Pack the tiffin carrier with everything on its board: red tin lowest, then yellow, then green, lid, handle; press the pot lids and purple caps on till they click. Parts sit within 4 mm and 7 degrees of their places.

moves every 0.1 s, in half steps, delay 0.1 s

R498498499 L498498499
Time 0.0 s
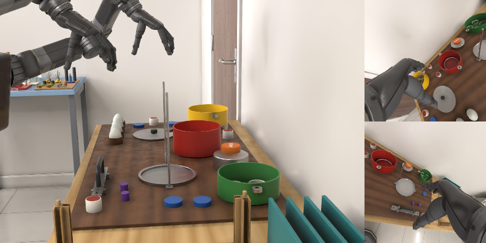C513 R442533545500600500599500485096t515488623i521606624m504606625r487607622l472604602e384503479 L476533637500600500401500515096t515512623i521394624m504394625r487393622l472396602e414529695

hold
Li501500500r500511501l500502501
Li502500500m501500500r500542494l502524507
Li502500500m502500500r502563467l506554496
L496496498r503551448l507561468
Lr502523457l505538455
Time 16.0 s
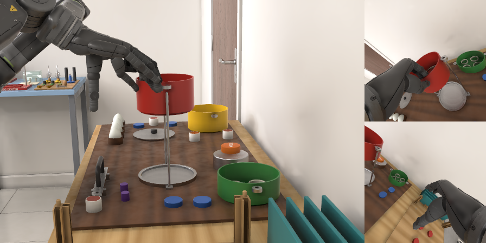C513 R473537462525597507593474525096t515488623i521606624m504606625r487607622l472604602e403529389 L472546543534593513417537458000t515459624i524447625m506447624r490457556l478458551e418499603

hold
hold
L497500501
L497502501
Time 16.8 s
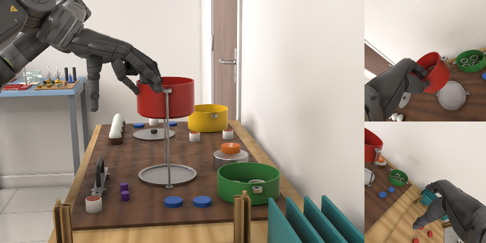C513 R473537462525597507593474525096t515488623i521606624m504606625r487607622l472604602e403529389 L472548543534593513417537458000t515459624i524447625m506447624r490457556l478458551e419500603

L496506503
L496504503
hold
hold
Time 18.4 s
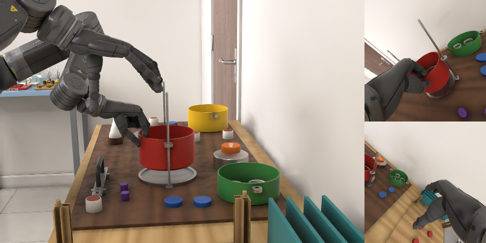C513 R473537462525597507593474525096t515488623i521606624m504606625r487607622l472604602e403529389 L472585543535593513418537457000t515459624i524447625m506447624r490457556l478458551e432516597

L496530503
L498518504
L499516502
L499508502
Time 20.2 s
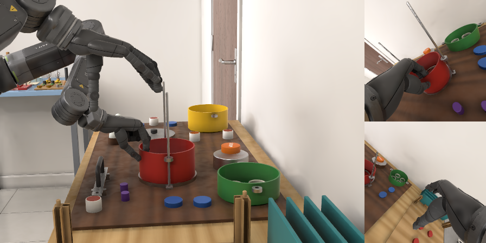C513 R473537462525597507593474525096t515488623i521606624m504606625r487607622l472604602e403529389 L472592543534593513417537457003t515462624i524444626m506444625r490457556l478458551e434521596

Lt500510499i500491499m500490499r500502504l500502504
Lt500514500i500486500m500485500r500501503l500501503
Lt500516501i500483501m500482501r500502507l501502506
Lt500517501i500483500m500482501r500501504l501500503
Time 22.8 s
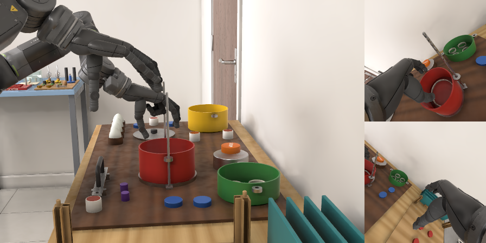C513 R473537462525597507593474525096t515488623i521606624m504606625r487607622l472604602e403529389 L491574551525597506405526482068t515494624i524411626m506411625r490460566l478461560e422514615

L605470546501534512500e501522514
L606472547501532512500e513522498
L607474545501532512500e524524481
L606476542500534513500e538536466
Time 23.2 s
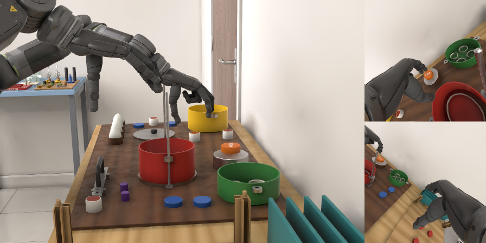C513 R473537462525597507593474525096t515488623i521606624m504606625r487607622l472604602e403529389 L512568560516599502401516504068t515494624i524411626m506411625r490460566l478461560e424518615

L593490538501534514500e547556454
L578508532502532513500e550564443
L558538524502532513500
L533570515500534513500
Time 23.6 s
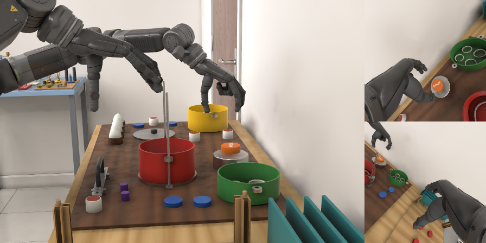C513 R473537462525597507593474525096t515488623i521606624m504606625r487607622l472604602e403529389 L532569568505600500405505530068t515494624i524411626m506411625r490460566l478461560e434530604

L512588507501530512500
L503574504502518505500
L499546502
L497520501
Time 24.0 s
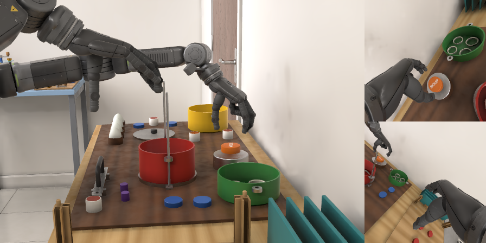C513 R474537462525597507593474525096t515488623i521606624m504606625r487607622l472604602e403529389 L534583568499600501410499543068t515494624i524411626m506411625r490460566l479461560e437540599

L496508500
hold
hold
hold
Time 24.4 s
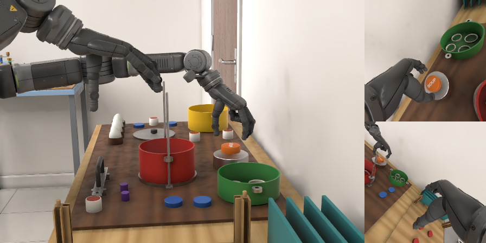C513 R473537462525597507593474525096t515488623i521606624m504606625r487607622l472604602e403529389 L534585568500600501410500543068t515494624i524411626m506411625r490460566l478461560e437540599

L499508502
L497518501497500501500
L497532501
L496536503
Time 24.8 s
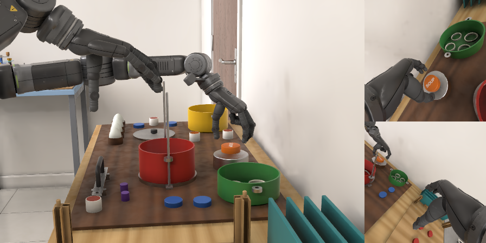C513 R473537462525597507593474525096t515488623i521606624m504606625r487607622l472604602e403529389 L534589568499600500410500543068t515494624i524411626m506411625r490460566l479461560e437543599

L496534503
L497524501
L497512501
L497504501
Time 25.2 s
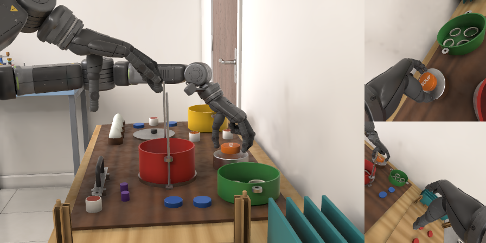C513 R473537462525597507593474525096t515488623i521606624m504606625r487607622l472604602e403529389 L534595568499600500410500543068t515494624i524411626m506411625r490460566l479461560e437546600

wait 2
Lt500495500i500503500m500505500
hold
Li500503500m500505500
Lt500496500i500504500m500505500
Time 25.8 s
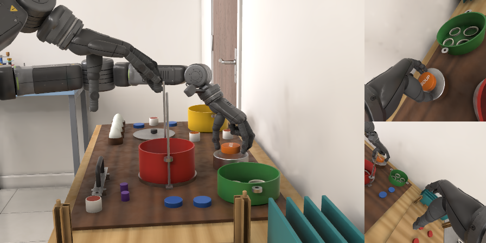C513 R473537462525597507593474525096t515488623i521606624m504606625r487607622l472604602e403529389 L534595568499600500410500543060t515490624i524414626m506416625r490460566l479461560e437546600

Lt500496500m500505500
Lt500496500i500504500m500505500
Lt500496500i500504500m500505500
Lt500496500i500504500m500502500
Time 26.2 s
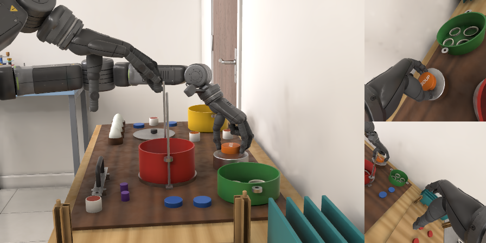C513 R473537462525597507593474525096t515488623i521606624m504606625r487607622l472604602e403529389 L534595568499600500410500543051t515486624i524419626m506421625r490460566l479461560e437546600

Lt500501500i500505500m500499500
Li500505500m500499500
Lt500499500i500501500m500501500
Lt501485498i499507499m500508498r500500499l500500499
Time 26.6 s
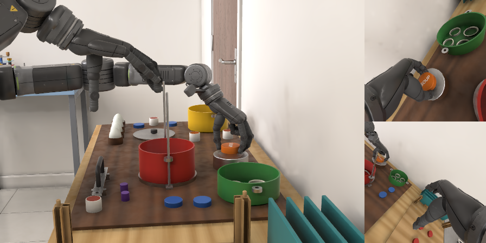C513 R473537462525597507593474525096t515488623i521606624m504606625r487607622l472604602e403529389 L534595568499600500410500543050t515487625i524422626m506421626r490460566l478461560e437546600

Lt502471494i499514497m500514496r500500497l501500497
Lt503462489i498519495m500518494
L497490501r500500497l501499497e502490496
L497480501t503463489i498520496m499519495r500500497l501499497
L499458502t504463489r500500497
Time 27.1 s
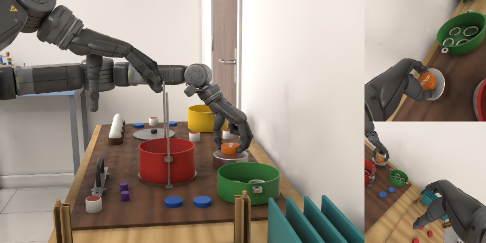C513 R473537462525597507593474525096t515488623i521606624m504606625r487607622l472604602e403529389 L534594568499600500410499543045t514484624i524424625m507423625r490460562l479461556e437544600

L497436501r500500497l500500498
L489414499r500500497l500500498
L474402493
L454406485r500499498l500499498e476448537
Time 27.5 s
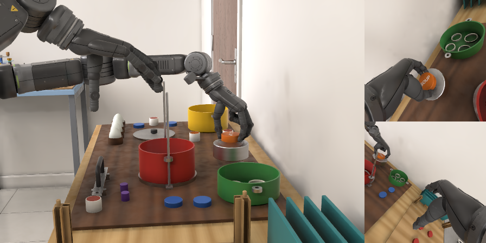C513 R473537462525597507593474525096t515488623i521606624m504606625r487607622l472604602e403529389 L533582568499600500410500543045t514484624i524424626m506424625r490460559l479460553e436537601

L430426474e463448557
L412448470500498500500e457452565
L402460467i497520495r499499499l500499499e457460561
L399468465e459470553
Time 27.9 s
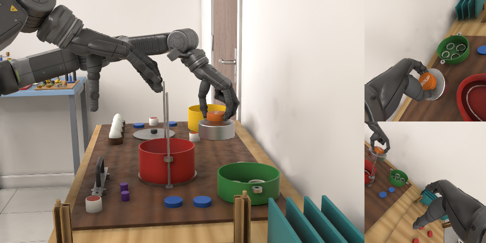C513 R473537462525597507593474525096t515488623i521606624m504606625r487607622l472604602e403529389 L518568562500600500409500542045t514484624i524424626m506424625r490459557l479459552e428527614

L399472465e460472547
L400476463r500498499e463472535
L400486463e466474530
L418514471
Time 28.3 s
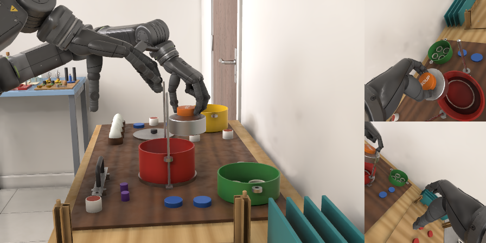C513 R473537462525597507593474525096t515488623i521606624m504606625r487607622l472604602e403529389 L498564555500600500409500542045t515484624i524424626m506424625r490458556l478458551e420521622

L450554483
L479588493
L494590499
L497570501
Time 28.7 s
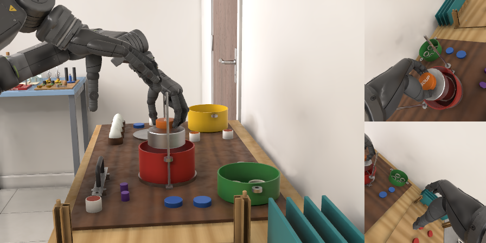C513 R474537462525597507593474525096t515488623i521606624m504606625r487607622l472604602e403529389 L489579551500600500409500542045t515484624i524424626m506424625r490457556l478458551e419527625

L497544501e504514500
L497524501
L497512501
L497508501
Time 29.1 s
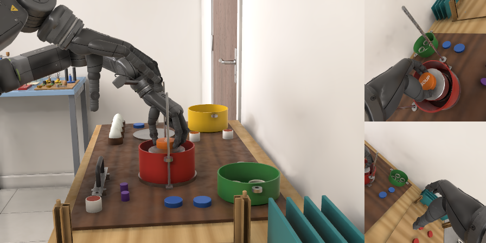C513 R473536462525597507593474525096t515488623i521606624m504606625r487607622l472604602e403529389 L489586551500600500409500542045t515484624i524424626m506424625r490457556l478458551e420529626

hold
hold
hold
L497496501
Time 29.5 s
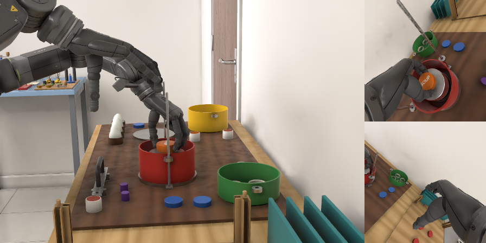C513 R473537462525597507593474525096t515488623i521606624m504606625r487607622l472604602e403529389 L489587551500600500409500542045t515484624i524424626m506424625r490457556l478458551e420530626

hold
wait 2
L498504499501500498500
L498514499502500496500
L498518499
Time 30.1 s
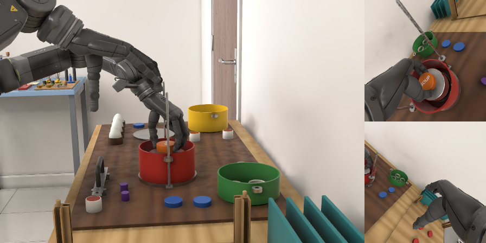C513 R473537462525597507593474525096t515488623i521606624m504606625r487607622l472604602e403529389 L489588551500600500409500542045t515484624i524424626m506424625r490457556l478458551e421531625

L497514501
L497508501
L497504501
hold
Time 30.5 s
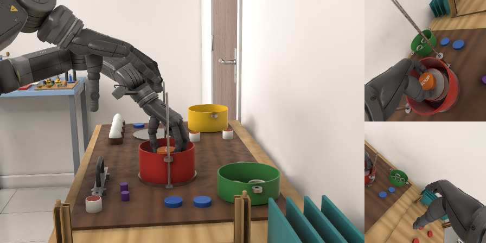C513 R473537462525597507593474525096t515488623i521606624m504606625r487607622l472604602e403529389 L489592551501600500409501542045t515484624i524424626m505424625r490457556l478458551e421532625

hold
hold
L499496502
hold
hold
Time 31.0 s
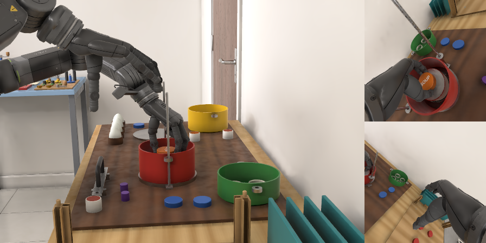C513 R473537462525597507593474525096t515488623i521606624m504606625r487607622l472604602e403529389 L489591551501600501409500542045t515484624i524424626m505424625r490457556l478458551e421532625

hold
hold
L497496501500500500500
hold
hold
Lt503462488
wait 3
L497498501t502469492i499516497m500515496
Lt501488498i499506499m500506498
Lt500501500i500499500m500499500
Lt500501500m500499500
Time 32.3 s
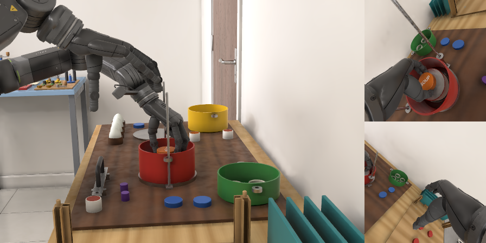C513 R473537462525597507593474525096t515488623i521606624m504606625r487607622l472604602e403529389 L489591551501600501409500542047t514485624i524423626m505422625r490457556l478458551e421532625

Lt500501500i500498500m500499500
Lt500501500i500498500m500498500
Lt500505500i500495500m500495500r500500501l500500501
L499498502t501508500i500492500m500491500r500503503l500500503
Lt501505500i500495500m501494500r500502506l500501503
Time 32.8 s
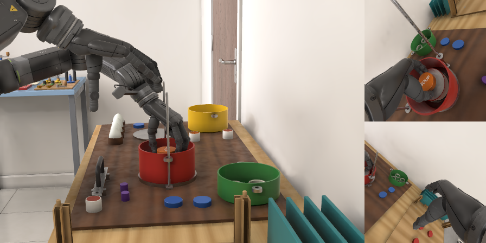C513 R473537462525597507593474525096t515488623i521606624m504606625r487607622l472604602e403529389 L489591551501600501409500542062t515492624i524415626m506415626r490459558l478459553e421532625

Lm501498500r500500504l501502505
L497496501t500499500r500500503l500501503
L497484501r500500502l500500503
L497466501r500500502l500500502
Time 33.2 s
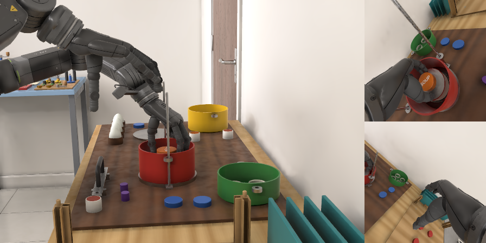C513 R473537462525597507593474525096t515488623i521606624m504606625r487607622l472604602e403529389 L489591551501600501409500542063t515492624i524415626m506414626r490459562l478460557e421532625

L497442501499498497500r500500502
L490426502499496497500r500500502
L454440498500490496500l501500501e477464513
L414464496501482494500r500500502e468468522
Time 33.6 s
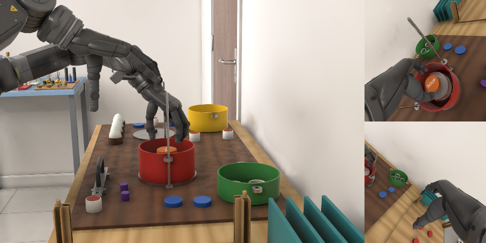C513 R473537462525597507593474525096t515488623i521606624m504606625r487607622l472604602e403529389 L486578551503600500408502539062t515492624i524415626m506414626r490459565l478460558e418526627

L389488496500480491500r500501501e464476526
L386496501501478489500r500501501l500501501
L405504531501474489500
L434502565499472488500
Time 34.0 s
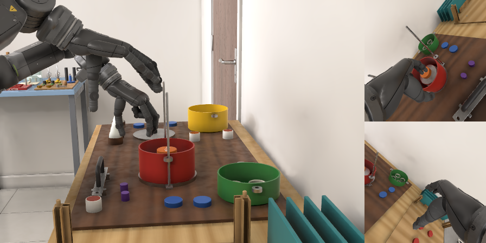C513 R473537461525597507593474525096t515488623i521606624m504606625r487607622l472604602e403529389 L465577552510599502403509524062t515492624i524415626m506414626r490460566l479461560e411523632

L478502593499472488500
L513502604500476491500e435522550
L535502604501480494500
L543500604502482492500
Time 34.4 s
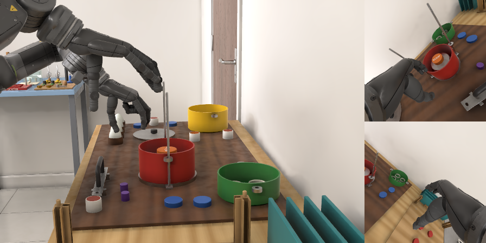C513 R473537462525597507593474525096t515488623i521606624m504606625r487607622l472604602e403529389 L467578575517598504402517505062t515492624i524415626m506414626r490460566l479461560e397528643

R498498499 L544500605502482492500
L544500605502482492500
L543500604500480491500
L543500604500480491500e465518515
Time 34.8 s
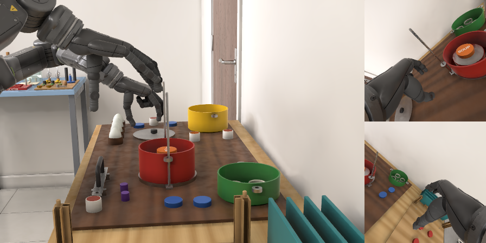C513 R473537462525597507593474525096t515488623i521606624m504606625r487607622l472604602e403529389 L476578596522597507403523492062t515492624i524415626m506414626r490460566l479461560e388534649

L543502604500480491500e471512512
L544500602502482492500e479510509
L542500601502482492500e486512506
L543500604501480489500e488510505
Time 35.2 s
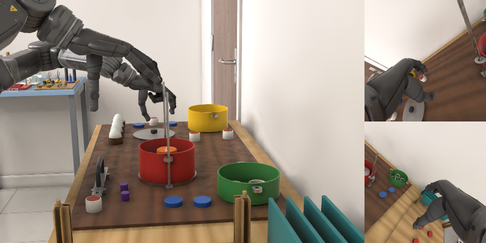C513 R473537462525597507593474525096t515488623i521606624m504606625r487607622l472604602e403529389 L486579618526596511406528479062t515492624i524415626m506414626r490460566l479461560e383536651

L542500601501480489500
L544498602500482491500
L544498602500482491500
L542500601502480492500
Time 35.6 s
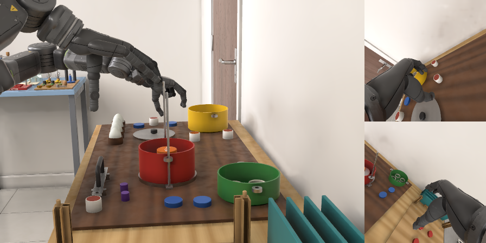C513 R473537462525597507593474525096t515488623i521606624m504606625r487607622l472604602e403529389 L495579639530594515412533467062t515492624i524415626m506414626r490460566l479461560e384538651

L542500601503480490500
L543498599501482489500e527500492
L544500602501480489500e529496488
L542502597501480489500
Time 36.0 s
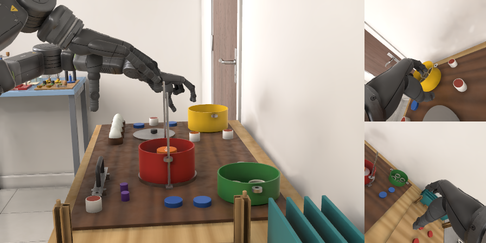C513 R473537462525597507593474525096t515488623i521606624m504606625r487607622l472604602e403529389 L503580658533592519418538457062t515492624i524415626m506414626r490460566l479461560e389538649

L529510569501484494500
L517516541
L507514517501498498500
L501508507
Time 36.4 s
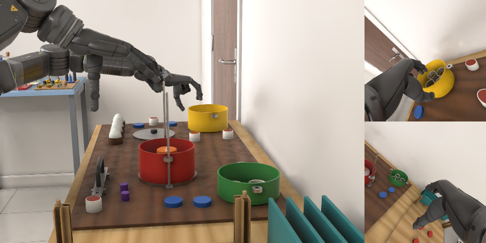C513 R473537462525597507593474525096t515488623i521606624m504606625r487607622l472604602e403529389 L508583669534592522422540451062t515492624i524415626m506414626r490460566l479461560e394540647

L500500500
hold
hold
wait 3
L498496495
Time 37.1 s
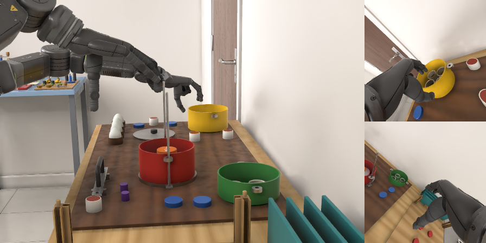C513 R473537462525597507593474525096t515488623i521606624m504606625r487607622l472604602e403529389 L508584669534591522423541451062t515492624i524415626m506414626r490460566l479461560e394540647

hold
hold
hold
L498508499t500496500i500503500m500505500
L498520499t500490500i500509500m500510500
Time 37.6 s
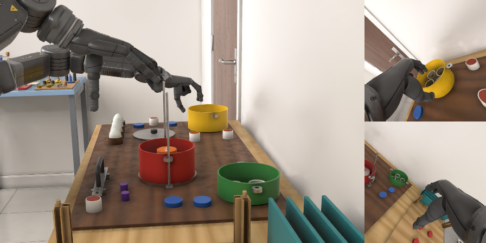C513 R473537462525597507593474525096t515488623i521606624m504606625r487607622l472604602e403529389 L508584669534591522423541451061t515491624i524415626m506415626r490460566l479461560e394540647

L498532499t500488500i500511500m500512500
L499536497t500489500i500512500m500513500
L499534497t500490500i500506500m500506500
L498526499t500497500i500506500m500505500
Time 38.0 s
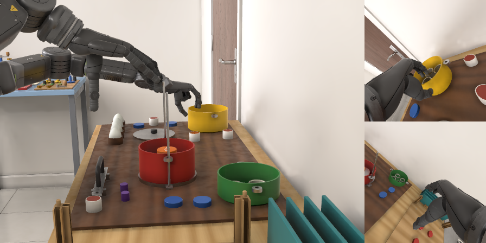C513 R473537462525597507593474525096t515488623i521606624m504606625r487607622l472604602e403529389 L508591669534591522423541451036t515479625i524428626m506429626r490460566l479461560e395543647

L498514499t500497500i500504500
Lt500498499i500503499m500503499
L498498499t501488497i499507498m500507497r500499498l500499498
Lt500498500i500502500m500502500r500499500l501500500
